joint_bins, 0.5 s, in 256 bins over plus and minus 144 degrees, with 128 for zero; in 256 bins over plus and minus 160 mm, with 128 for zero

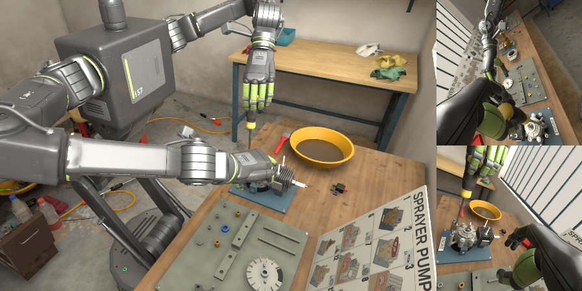R joints 111 55 -124 104 -37 24 137, 495 -138 1018, 3 35 -94, 56 77 30, 45, tips 15 17 124, 24 77 125, 7 77 125, -10 40 66, -21 39 60. L joints 114 41 -99 110 116 -53 -12, 414 41 1114, 0 0 -100, -22 97 0, 22, tips 15 -27 124, 22 -64 125, 4 -64 126, -12 -57 122, -28 -59 110. Torso joints 446. Base. Camera 645 -598 1476, -37 71 -60, 89 45 -2

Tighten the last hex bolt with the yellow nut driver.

128 128 128 128 128 128 128 118 128 128 128 128 128 128 128 128 128 128 128 128 128 128 128 125 128 130 126 131 126 120 19 128 128 128 128 128 128 128 128 128 128 128 128 128 128 128 128 128 128 128
